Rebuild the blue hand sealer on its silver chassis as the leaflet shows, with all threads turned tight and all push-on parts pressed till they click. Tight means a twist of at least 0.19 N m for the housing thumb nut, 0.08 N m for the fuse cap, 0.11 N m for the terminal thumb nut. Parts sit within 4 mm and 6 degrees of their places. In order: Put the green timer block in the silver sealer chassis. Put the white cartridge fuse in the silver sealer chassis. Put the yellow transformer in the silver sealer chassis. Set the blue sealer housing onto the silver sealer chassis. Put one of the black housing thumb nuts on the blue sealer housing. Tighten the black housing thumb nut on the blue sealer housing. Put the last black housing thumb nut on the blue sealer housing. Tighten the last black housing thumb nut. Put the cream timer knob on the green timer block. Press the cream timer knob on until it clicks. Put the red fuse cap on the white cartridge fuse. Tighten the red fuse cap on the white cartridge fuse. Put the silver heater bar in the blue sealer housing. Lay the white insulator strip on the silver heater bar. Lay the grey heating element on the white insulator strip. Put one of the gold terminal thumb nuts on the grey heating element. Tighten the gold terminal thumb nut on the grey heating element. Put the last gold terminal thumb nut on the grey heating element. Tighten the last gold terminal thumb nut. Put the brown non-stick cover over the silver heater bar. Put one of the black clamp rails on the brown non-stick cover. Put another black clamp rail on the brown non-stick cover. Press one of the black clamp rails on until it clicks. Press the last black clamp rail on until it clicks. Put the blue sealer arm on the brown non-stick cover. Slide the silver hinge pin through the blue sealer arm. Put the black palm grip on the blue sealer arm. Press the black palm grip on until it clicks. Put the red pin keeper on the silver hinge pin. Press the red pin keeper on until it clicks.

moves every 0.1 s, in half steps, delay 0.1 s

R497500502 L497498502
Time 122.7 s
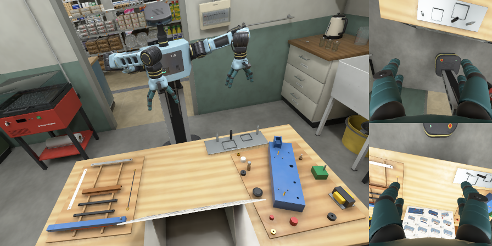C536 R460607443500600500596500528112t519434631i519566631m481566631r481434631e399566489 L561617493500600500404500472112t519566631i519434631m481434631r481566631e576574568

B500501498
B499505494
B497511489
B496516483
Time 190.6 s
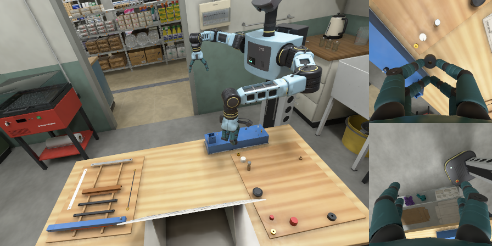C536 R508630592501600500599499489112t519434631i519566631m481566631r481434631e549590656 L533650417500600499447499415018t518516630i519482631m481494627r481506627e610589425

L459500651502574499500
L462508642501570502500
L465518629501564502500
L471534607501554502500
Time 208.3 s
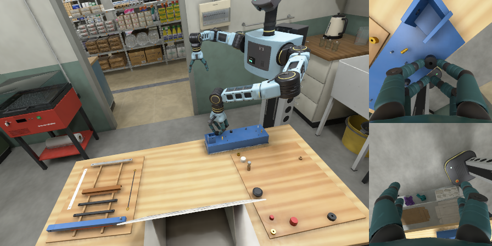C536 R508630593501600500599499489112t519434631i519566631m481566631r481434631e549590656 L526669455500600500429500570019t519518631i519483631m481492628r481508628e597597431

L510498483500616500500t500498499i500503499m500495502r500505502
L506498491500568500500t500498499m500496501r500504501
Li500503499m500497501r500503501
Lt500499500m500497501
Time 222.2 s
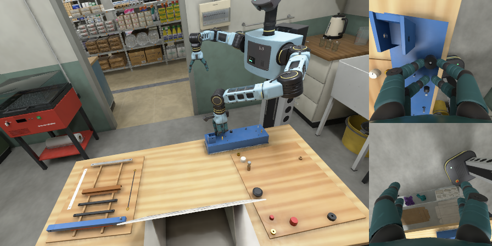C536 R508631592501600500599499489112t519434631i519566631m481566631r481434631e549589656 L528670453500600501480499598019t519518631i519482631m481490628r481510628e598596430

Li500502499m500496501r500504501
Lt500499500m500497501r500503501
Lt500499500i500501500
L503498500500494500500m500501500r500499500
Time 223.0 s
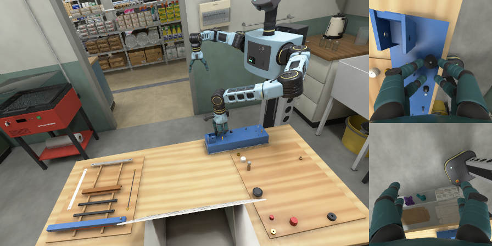C536 R508631593501600500599499489112t519434631i519566631m481566631r481434631e549589656 L528670453500600501469499595025t519520631i519480631m481484630r481516630e599596430

L486500518500348500500m500495500r500505500
L482498516500342500500
L480498513500340500500m500497501r500503501e478498514
L479498506500338500500
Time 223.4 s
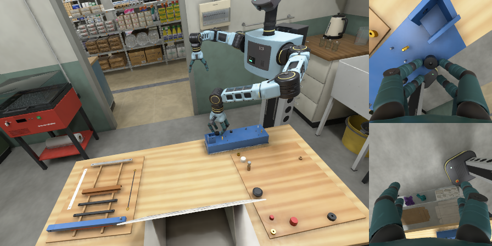C536 R508631593501600500599499489112t519434631i519566631m481566631r481434631e549589656 L525670456500600501410500544029t519523631i519477631m481479630r481521631e596597431

L478498501500346500500
L484498499500386500500
hold
hold
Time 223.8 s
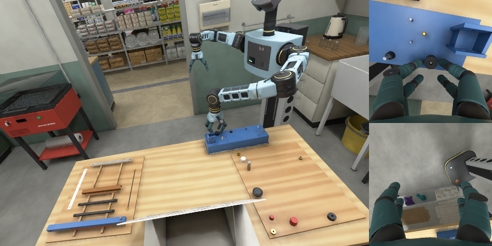C536 R508631593501600500599499489112t519434631i519566631m481566631r481434631e549590656 L522670457500600501405500470030t519523631i519477631m481478631r481522631e593597433

hold
hold
L502500499
Lt499495500i500505500m500504500r500495500
Lt499496499i500505499m500506499r500494499
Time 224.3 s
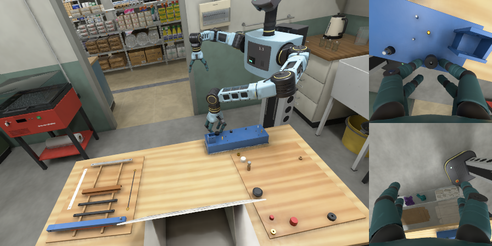C536 R508630593501600500599499489112t519434631i519566631m481566631r481434631e549590656 L521670456500600501407500464029t519523631i519477631m481478631r481522631e593597433

L502500499497508500500t500496500i500504500m500504500r500496500
L510500500497550500500t500496498i500505498m500506498r500494498
L518498501497598500500t500492497i500511496m500511496r500489496
L524498499500638500500t500491497i500514495m500513495r500487495
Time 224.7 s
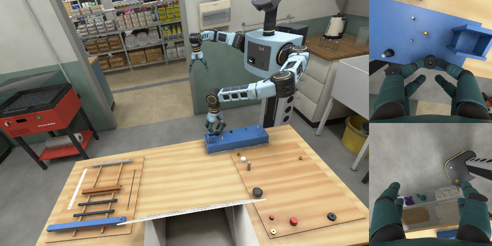C536 R508631593501600500599499489112t519434631i519566631m481566631r481434631e549590656 L522670456500600500403500475020t519518631i519482631m481484630r481516630e593597433

L526498495500656500500i500512496m500509497r500491497
L526498491500662500500t500493498m500504499r500496499
L524498485500664500500t500495499i500508498m500498501r500502501e520494487
L520498480500664500500t500497500i500506499m500496502r500504502e513492490
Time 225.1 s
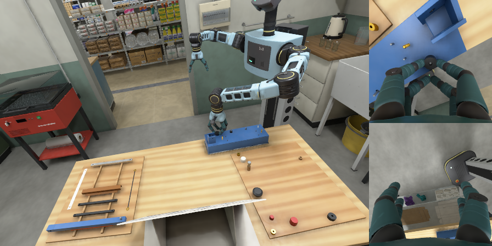C536 R508630593501600500599499489112t519434631i519566631m481566631r481434631e549590656 L525670456500600500415500553019t519517630i519482630m481493627r481507627e596597431

L516498478500658500500t500498500i500504499m500494502r500505502
L510500483500616500500i500503499m500494502r500506502
L507500490500568500500t500498499i500502499
L504500495t500499499m500496501r500504501
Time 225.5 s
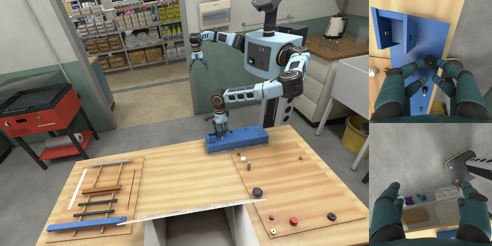C536 R508630593501600500599499489112t519434631i519566631m481566631r481434631e549590656 L527670453500600500477500597020t519518631i519482631m481487629r481512630e598596430

Li500502500r500503501
Lt500499500i500501500
Lt500497500i500504499m500501500r500499500
Lt500496499i500505498m500503499r500497499
L503498500500494500500t500499500i500502500m500501500r500499500
L501498502500482500500t500502500i500498500m500498500r500502500
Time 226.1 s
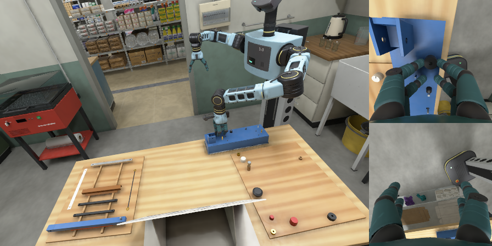C536 R508631593501600500599499489112t519434631i519566631m481566631r481434631e549590656 L528670453500600500484500599020t519518631i519482631m481485630r481514630e599596430

L499498508500442500500t500504499i500496500m500495500r500505500
L495500516500398500500t500504499i500496500m500495500r500505500
L492500519500364500500t500502500m500495500r500505500
L486500518500348500500m500496501r500504501
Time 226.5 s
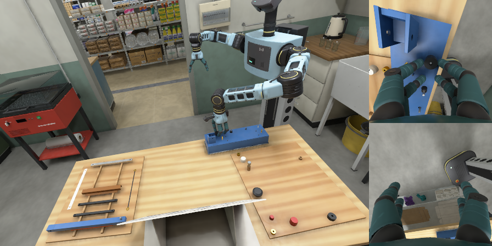C536 R508630593501600500599499489112t519434631i519566631m481566631r481434631e549590656 L527670454500600500461500592027t519521630i519479631m481482630r481517630e598596430

L484500515500342500500m500497501r500504501
L480500510500340500500m500498501e475500516
L478498507500340500500t500501500e479498516
L478498501500348500500m500499500e479498516
